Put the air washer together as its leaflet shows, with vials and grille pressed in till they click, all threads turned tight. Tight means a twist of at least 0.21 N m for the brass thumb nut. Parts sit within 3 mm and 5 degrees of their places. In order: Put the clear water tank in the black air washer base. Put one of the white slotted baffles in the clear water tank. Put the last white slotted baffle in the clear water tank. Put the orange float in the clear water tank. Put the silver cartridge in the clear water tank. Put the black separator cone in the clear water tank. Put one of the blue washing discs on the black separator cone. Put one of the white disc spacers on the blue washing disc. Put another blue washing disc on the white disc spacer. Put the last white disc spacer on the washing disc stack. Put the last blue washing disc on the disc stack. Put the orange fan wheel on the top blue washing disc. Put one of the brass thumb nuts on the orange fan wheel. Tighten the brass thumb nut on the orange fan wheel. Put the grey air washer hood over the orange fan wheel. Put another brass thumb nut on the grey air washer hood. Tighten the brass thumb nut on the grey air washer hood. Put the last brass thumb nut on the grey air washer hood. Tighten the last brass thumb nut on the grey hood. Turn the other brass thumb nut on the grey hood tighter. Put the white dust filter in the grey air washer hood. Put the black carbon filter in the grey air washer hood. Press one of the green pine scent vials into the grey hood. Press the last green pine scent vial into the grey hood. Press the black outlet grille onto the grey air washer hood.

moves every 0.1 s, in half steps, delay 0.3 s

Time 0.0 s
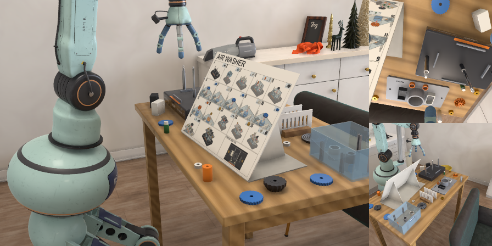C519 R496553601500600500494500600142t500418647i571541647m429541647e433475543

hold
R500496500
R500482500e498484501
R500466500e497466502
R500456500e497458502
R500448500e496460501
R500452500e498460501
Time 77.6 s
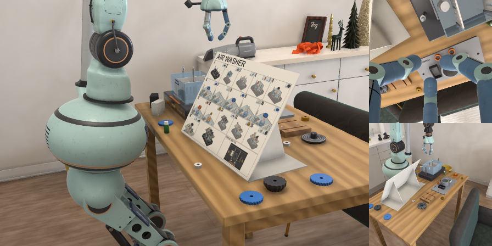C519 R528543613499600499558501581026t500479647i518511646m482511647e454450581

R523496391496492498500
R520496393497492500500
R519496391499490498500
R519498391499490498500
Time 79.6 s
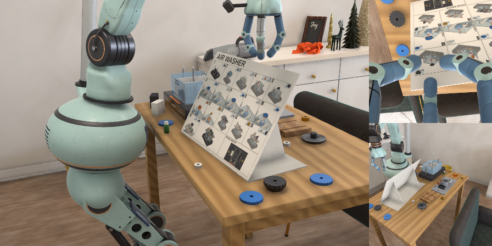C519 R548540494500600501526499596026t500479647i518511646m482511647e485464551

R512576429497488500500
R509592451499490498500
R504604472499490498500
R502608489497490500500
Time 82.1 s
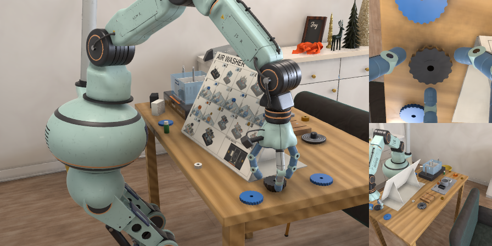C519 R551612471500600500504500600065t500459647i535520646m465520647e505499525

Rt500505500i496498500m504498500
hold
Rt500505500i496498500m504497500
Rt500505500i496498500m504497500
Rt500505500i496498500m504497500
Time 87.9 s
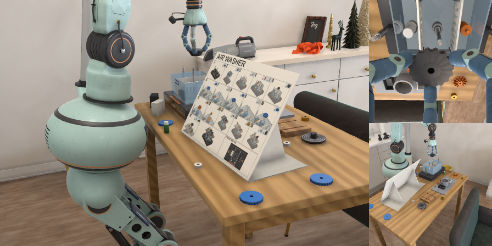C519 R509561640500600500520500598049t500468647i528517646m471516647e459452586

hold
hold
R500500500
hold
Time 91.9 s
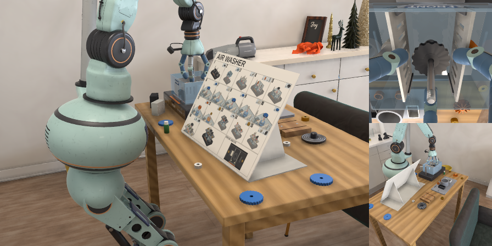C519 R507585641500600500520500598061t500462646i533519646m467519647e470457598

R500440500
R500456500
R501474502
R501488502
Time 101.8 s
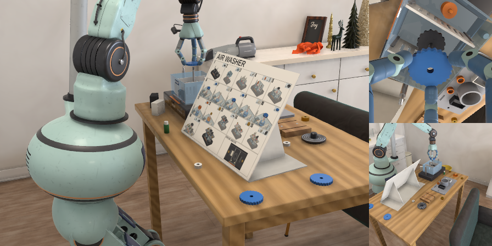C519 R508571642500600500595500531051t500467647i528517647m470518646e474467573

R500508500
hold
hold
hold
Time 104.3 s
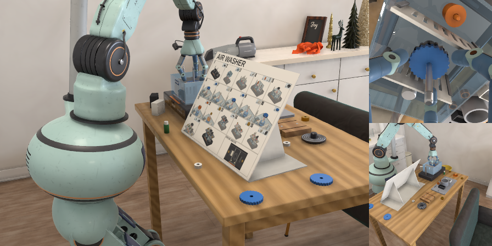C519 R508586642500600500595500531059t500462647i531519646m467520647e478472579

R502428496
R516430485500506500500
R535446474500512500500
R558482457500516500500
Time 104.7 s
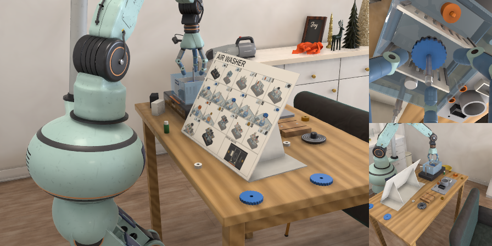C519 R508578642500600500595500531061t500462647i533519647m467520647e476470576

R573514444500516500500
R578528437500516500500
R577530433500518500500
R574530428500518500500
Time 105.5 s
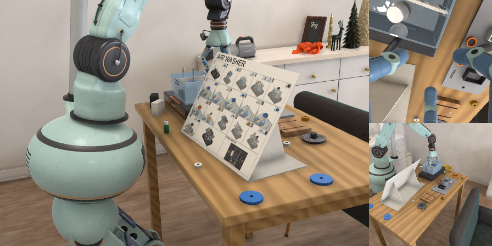C519 R534576620500600501600500510060t500462647i533519646m467520647e483467565

R555528417500516500500
R553528414499516498500
R551528410499518498500
R545528409499518498500
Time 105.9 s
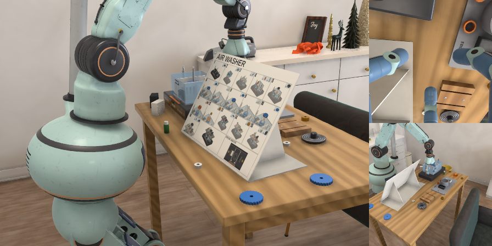C519 R547583602499600501600501496060t500462647i533519646m467520647e490468560

R544530408499518498500
R543528406499516498500
R541528407499516498500
R538528407500518500500
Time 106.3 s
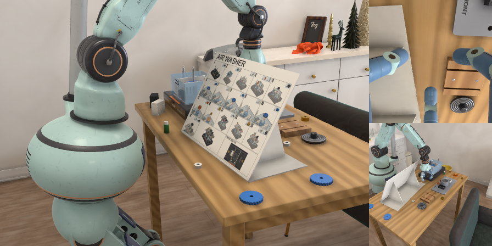C519 R558590580500600501598500481060t500462647i533519646m467520647e497471553

R538528407500518500500
R540526406497516500500
R538528407497516500500
R534530415499516498500
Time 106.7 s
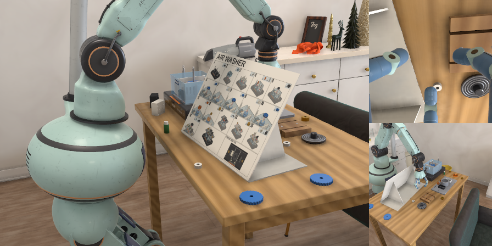C519 R566595562500600501595501470060t500462647i533519646m467520647e502473547

R529530429499514498500
R520528453500510500500
R509524478500508500500
R502514493
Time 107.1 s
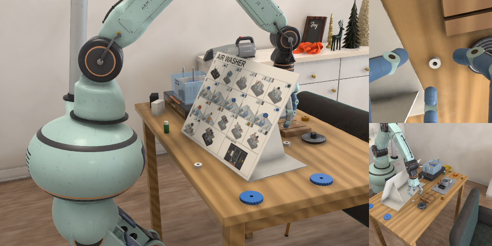C519 R573601542500600501591500459060t500462647i533519646m467520647e509478539

R500504500
hold
hold
R500512500t500506500i495497500m505497500
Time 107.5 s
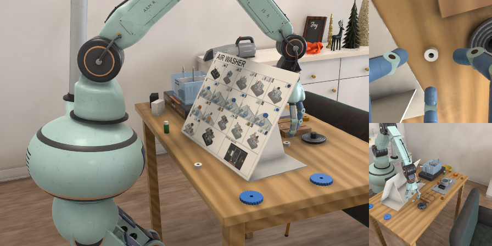C519 R575605538500600501589501455060t500462647i533519646m467520647e513482537

R502524499t500512500i490494500m510494500
R502536499t500512500i490494500m510494500
R502540499t500502499i498498499m503498499
R500538500t500504498i495497498m506496498
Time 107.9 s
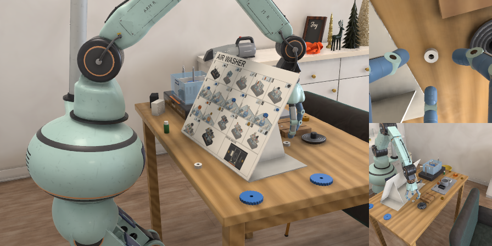C519 R575607538500600500589500455055t500465647i531518647m469518647e513482537

R501528502t500502500i498499500m502499500
R500516500t500505499i495497499m505497499
Rt500503500
Ri497498499
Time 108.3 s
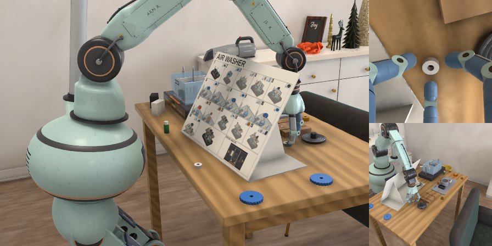C519 R576616538500600500589500455035t500474645i523513645m478513646e517488537

Rt500502500m502499500
Ri498499500m502499500
R500502500t500502500
R501504502
Rm501499500
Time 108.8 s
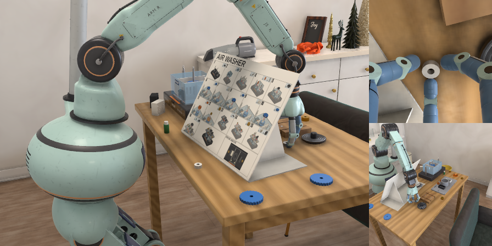C519 R575616538500600500589500455028t500478645i519511645m481511645e518488537

hold
Rt500499501i501500501m499500501
Ri501501501
Rt500501500i499500500m500500501
Rt500503499i497498499m503499499
R500502500i496498499m503498499
R500492500t500503500
R498476504t500502500m502499499
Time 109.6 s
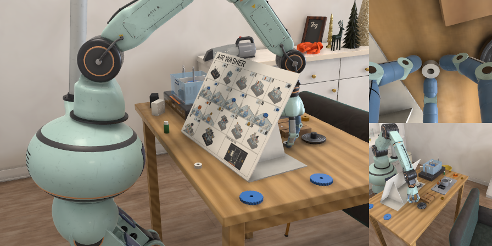C519 R575616538500600500589500455025t500479646i518510645m483510645e518488537

R491458522t500502500i498499499m502499499
R482450546t500503499m503499499
R471450571i497498499
R464456586
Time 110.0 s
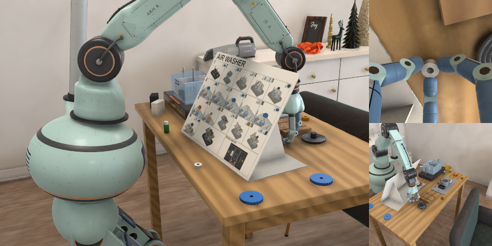C519 R575611540500600500589500455019t500482645i515509645m485509644e515485538

R463458595m502498499
R462460593
R460460594m503498499
R459460593
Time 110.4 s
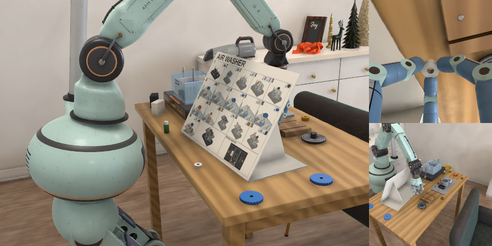C519 R569602555500600500589500455019t500483645i515509645m485509645e509479543

R458460591
R454460589
R451458589
R449460585
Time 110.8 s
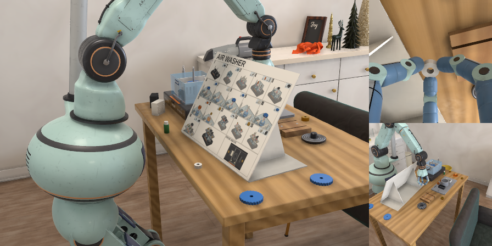C519 R559593577500600500589500455018t500482645i515509645m485508645e499472552

R446460585
R442460583
R439460582m503499499
R438462578
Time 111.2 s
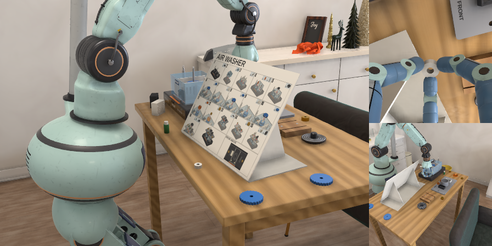C519 R550585594500600500589500455018t500482645i515509645m485508645e492469557

R436462575
R432460576
R430462574
R431462571
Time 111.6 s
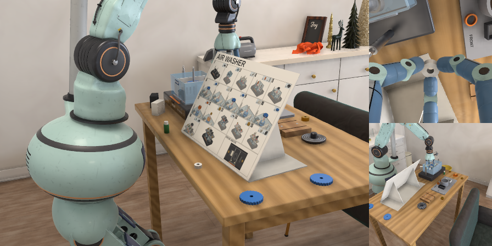C519 R536576612500600500589500455018t500483645i515509645m485509645e485466561

R429464572500500503500
R429470572
R437492566501500502500
R446514555i497499499
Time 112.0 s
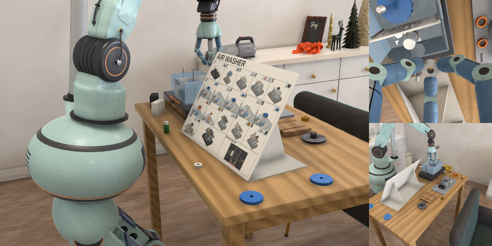C519 R521568628500600500589500455018t500483645i515509645m485509645e478464564

R466528535
R488528514
R498518501
hold
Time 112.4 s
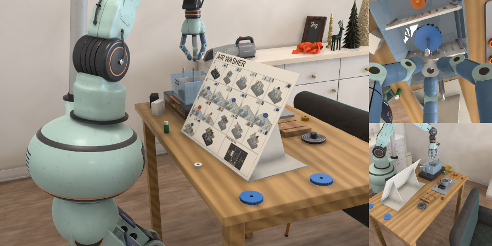C519 R508568642500600500589500455018t500483645i515509645m485509645e474466572

hold
hold
hold
R502504499
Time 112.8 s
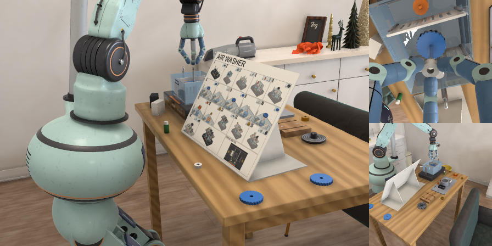C519 R508570642499600500589501455018t500483645i515509645m485509645e474467573

R500510497
R500512497499500498500
R502510499
R500510500
R500510500
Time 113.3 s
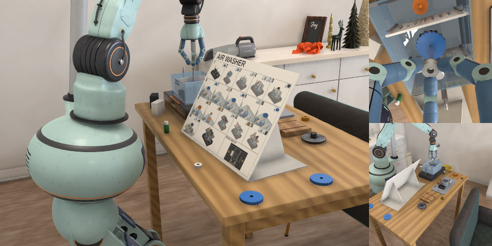C519 R508572642499600500589501455018t500483645i515509645m485509645e475467573

R500506500
hold
Ri498498499
hold
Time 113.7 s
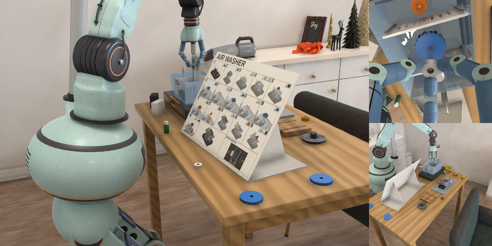C519 R508574642500600500589500455018t500483645i515509645m485509645e475467574

R500502500
R500508500
R500518500m502498499
R500530500
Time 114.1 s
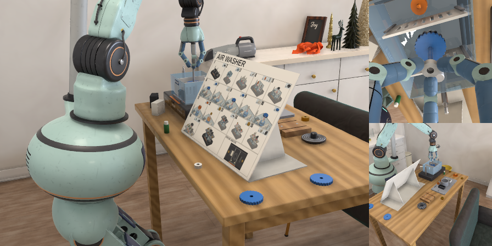C519 R508574642500600500589500455018t500483645i515509645m485509645e475467574

R500540500i497499499
R500544500
R500544500
R500534500i498498499m503499499
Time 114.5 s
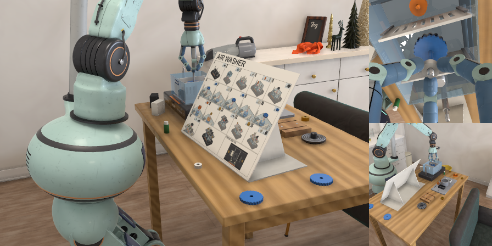C519 R508580642500600499589500455018t500483645i515509645m485508645e476469576

R500522500
R500512500
hold
hold
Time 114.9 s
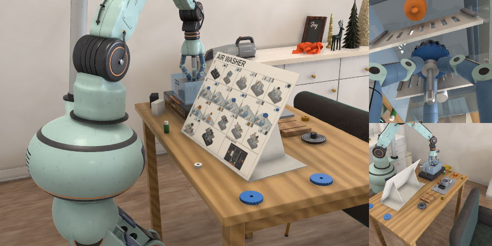C519 R508587642500600499589500455018t500483645i515509645m485508645e478472579

hold
Rt500501500i499499500m501499500
Rt500499500i499500500m501500500
Rt500498500i502501500m498501500
Rt500496500i504502500m496502500
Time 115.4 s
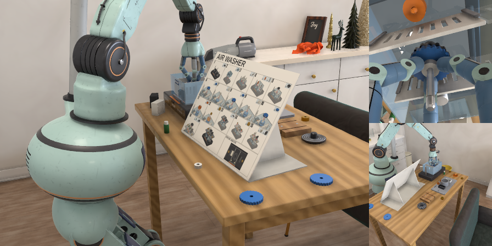C519 R508588642500600500589500455018t500483645i515509645m485509645e478472579

Rt500493500i507504500m493504500
Rt500493501i507504501m493504501
Rt500495501
Rt500497501m497502501
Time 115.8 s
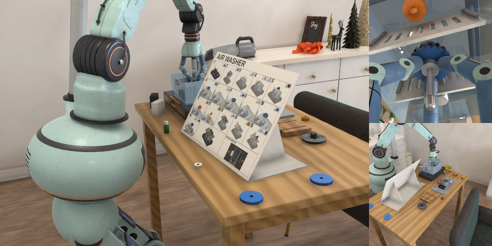C519 R508588642500600500589500455022t500480645i516510645m483509645e478472579

R500494500i502501501
R500482500
R500460500
R500434500
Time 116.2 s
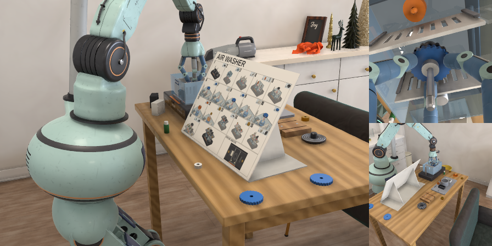C519 R508588642500600500589500455037t500473646i523513646m477513646e478472579

R507420492
R518424477
R535446457500502500500
R554482435
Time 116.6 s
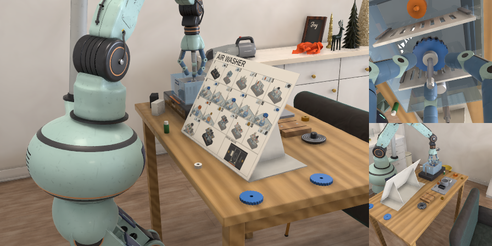C519 R508579642500600500589500455039t500473647i524514647m476514646e476469576

R566506421
R571512418500502500500
R570510416
R568510417
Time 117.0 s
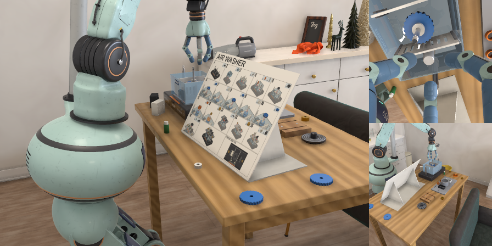C519 R515568633500600500589500454039t500473647i524514647m476514646e475464567

R566510418497502500500
R568512417
R568512417499502498500
R568512417
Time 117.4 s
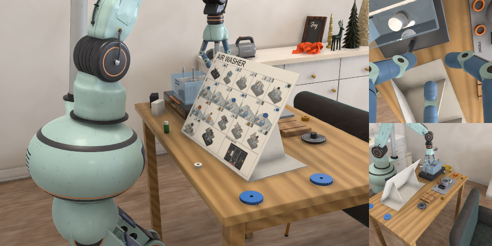C519 R530570614500600501588501453039t500473647i524514647m476514646e479462559

R566510418499502498500
R569510419
R571510418499502498500
R570510416
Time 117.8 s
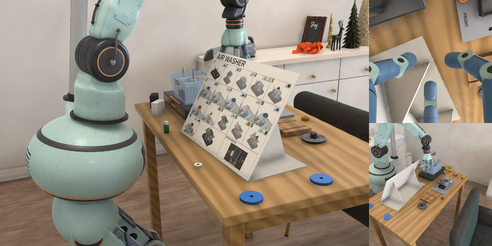C519 R545573596500600501588501452039t500473647i524514647m476514646e485463554

R568510417498502501500
R568510417
R569512419499502498500
R568512417
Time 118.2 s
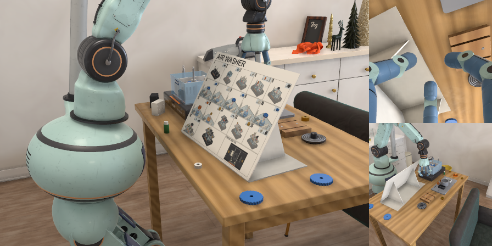C519 R560575578500600501587500451039t500473647i524514647m476514646e491466549

R568510417499502498500
R569510419
R568512417499502498500
R566512418
